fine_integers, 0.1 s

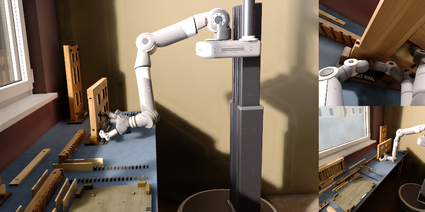R 700 65 62, 95 -19 -24, -7 -89 45, 8, tips 0 -18 157, 30 95 176, 0 14 159, -30 95 176. Base. Camera 424 1704 529, -2 -98 -21, -100 3 -4
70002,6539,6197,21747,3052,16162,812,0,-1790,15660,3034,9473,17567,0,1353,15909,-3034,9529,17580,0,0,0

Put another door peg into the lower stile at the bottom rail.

69611,6546,6182,21753,3082,16165,0,0,-1890,15660,3034,9454,17575,0,1353,16009,-3034,9571,17554,-1,0,-1
